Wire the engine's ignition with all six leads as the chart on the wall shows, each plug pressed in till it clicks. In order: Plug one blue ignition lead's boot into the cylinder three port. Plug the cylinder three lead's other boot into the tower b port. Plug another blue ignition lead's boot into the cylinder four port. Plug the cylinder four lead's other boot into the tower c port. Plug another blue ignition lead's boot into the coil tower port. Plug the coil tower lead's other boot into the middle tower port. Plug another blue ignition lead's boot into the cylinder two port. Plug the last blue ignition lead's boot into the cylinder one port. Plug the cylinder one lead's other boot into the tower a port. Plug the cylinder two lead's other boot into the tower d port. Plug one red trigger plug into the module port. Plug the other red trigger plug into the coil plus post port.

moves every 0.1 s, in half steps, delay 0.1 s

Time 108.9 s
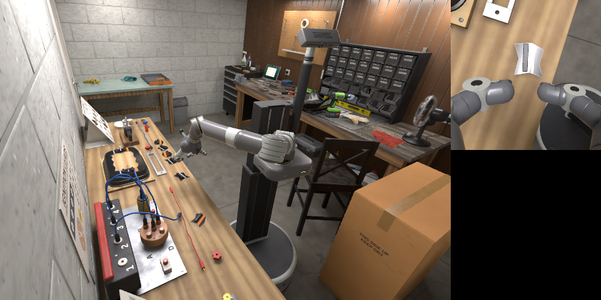C529 R452677542466588533570500571024t500476658i530624657m500522660r470625657e553609458

B431500500
B429500500
B428500500
B428500500
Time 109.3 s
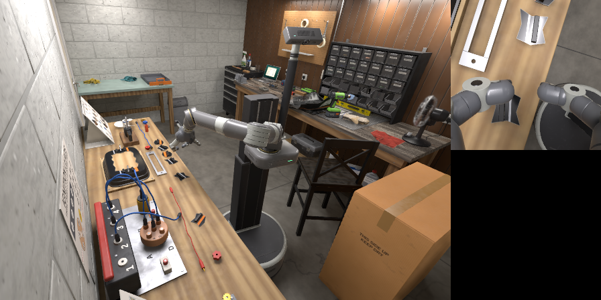C529 R440677571467588533570500571024t500476658i530624657m500522660r470625657e540608486

B430500500
B432500499
B434500499
B436500500
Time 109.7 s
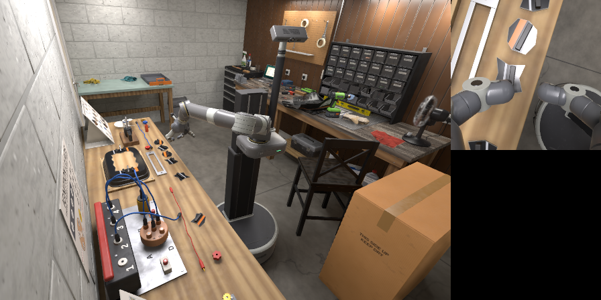C529 R430677595467588533570500571024t500476658i530624657m500522660r470625657e532608508

B440500500
B444500500
B449500500
B454500500
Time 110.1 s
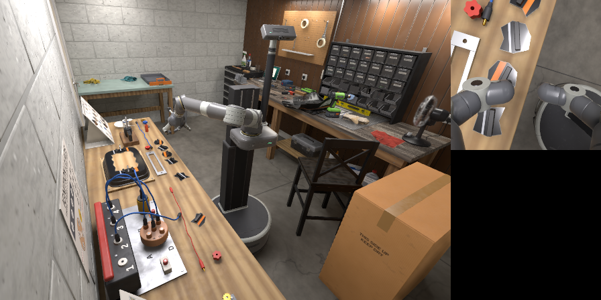C529 R419677622467588533570500571024t500476658i530624657m500522660r470625657e519608538

B460500500
B466500500
B472500499
B478500499
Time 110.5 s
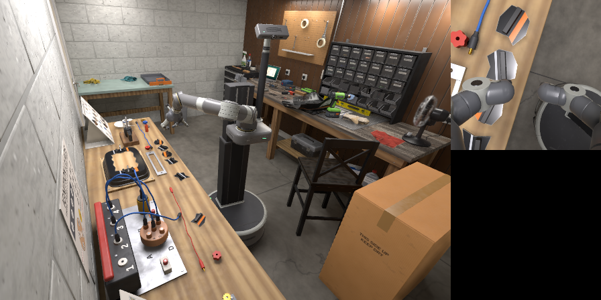C529 R413677637467588533570500571024t500476658i530624657m500522660r470625657e513608552

B486500500
B493500501
hold
hold
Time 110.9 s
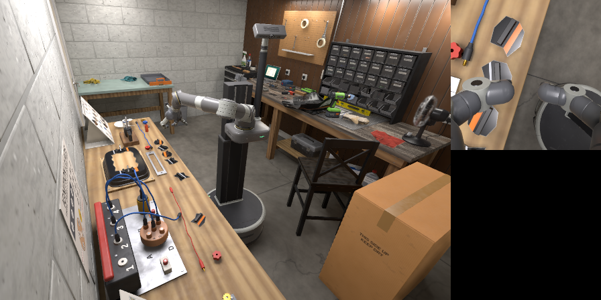C529 R412677640467588533570500571024t500476658i530624657m500522660r470625657e511608556

hold
R498500500t500501500
R481506497497504496500t500502499m500498499r500499501
R463514493493506491500t500507497i500497502m500489495r500496504
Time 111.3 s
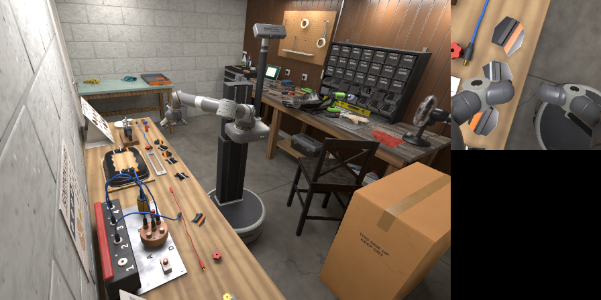C529 R411677640467589533571500571023t500476658i530625657m500522660r470625657e511608556

R444522492490510485500t500502499i500500499m500497499r500499500
R432528491486512484500t500508497i500497503m500489495r500498502
R424538491483514482500t500499502i500503498m500503503r500502498
R420546489479518479500t500503499i500498502m500495499r500502498
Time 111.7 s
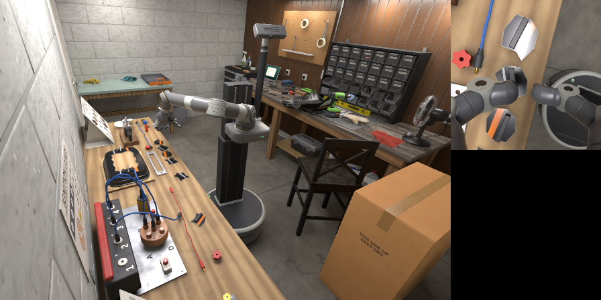C529 R398683638480594527576498565009t500481656i530623658m500514656r470621661e497610562

R422552489477518479500t500497502i500501499m500506504r500504496
R426558492477518481500r500505496
R438564493477518483500i500505496r500505496
R449568495478516485500m500502501
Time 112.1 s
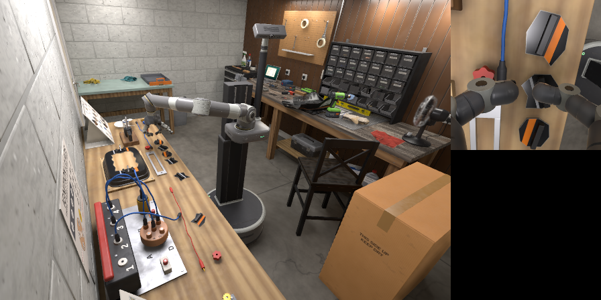C529 R381697635501599512585493552016t500479657i530623659m500518660r470624658e469619585

R465564497482510490500i500502498
R482556499490506497500e474536530
R493532497e489522508
Re499510496
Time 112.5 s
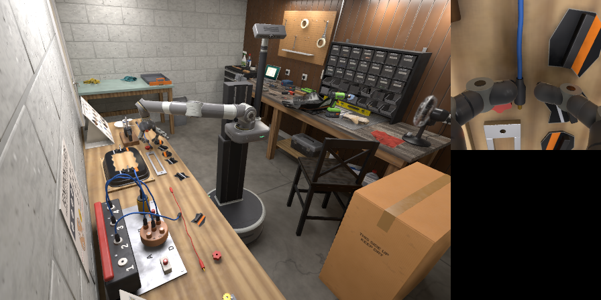C529 R376708635507600504588492547017t500479658i530625657m500519660r470623658e462626594

hold
R502500502500500500500
hold
R500500500
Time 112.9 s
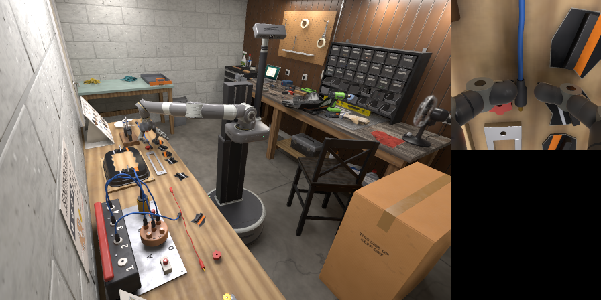C529 R376709635506600504588493547017t500479658i530625657m500519660r470623658e462627594

R500502500
R500514500
R500528500
R500530500
R500526498
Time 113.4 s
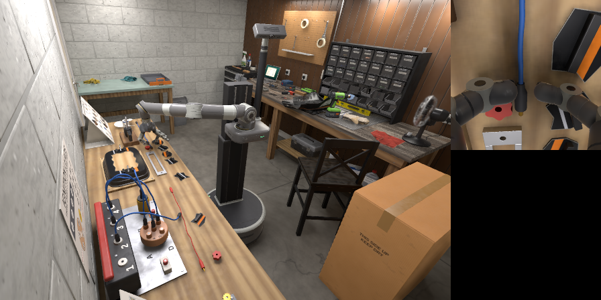C529 R376712635506600504588493547017t500479658i530625657m500519660r470623658e462629594

R502520500
R500516500
hold
hold
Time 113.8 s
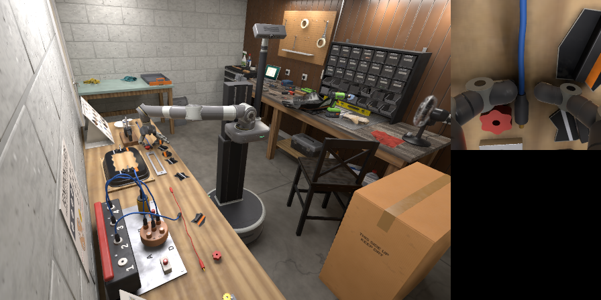C529 R376716634506600504588493547017t500479657i530625657m500519660r470623658e461631594

hold
Rt500504501m500495500
hold
R502502500t500504501m500495500
Rt500504500m500495500
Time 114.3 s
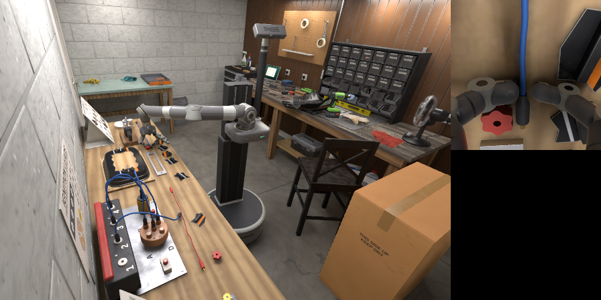C529 R376716634506600503588493547010t500482658i530625657m500515660r470623658e461631594

Rm500495500
Rt500503500m500495500
Rt500499500m500499500
Rt500501499i500499501m500496498r500500499
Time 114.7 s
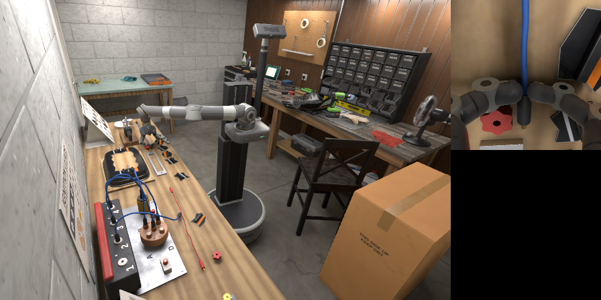C529 R376717634506600503588493547004t500484658i530625657m500511661r470623658e461631594

Rt500503498i500494505m500493496r500497502
Rt500505498i500493506m500491496r500493506
R500498500i500492506m500492496r500493506
R500492502i500492506r500494504
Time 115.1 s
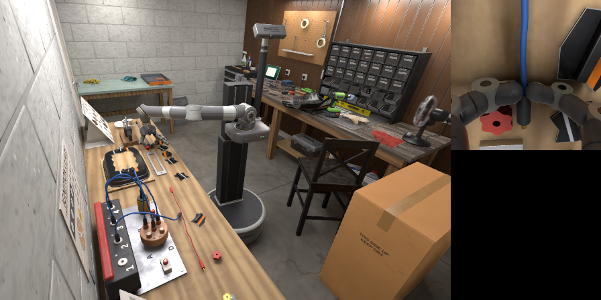C529 R376717634506600503588493547002t500484657i530620661m500510660r470617664e461631594

R502484502i500492506m500494496r500495504
R502476502t500503499i500492505m500496498r500496503
R502470502t500502499i500492505r500497502
R500464502m500496498r500501499
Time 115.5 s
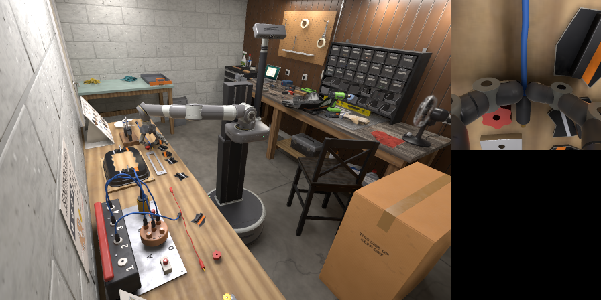C529 R376714635506600503588493547002t500485657i530611668m500510660r470611669e462629594

R498458502r500504497
R498456502r500503498
R498468502i500501500r500500499
R500484500
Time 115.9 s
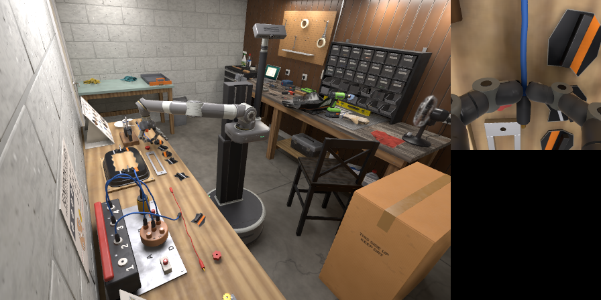C529 R376705635506600504588493547002t500485658i530606671m500510660r470612667e462624594

hold
Ri500501499r500497502
R500500500
hold
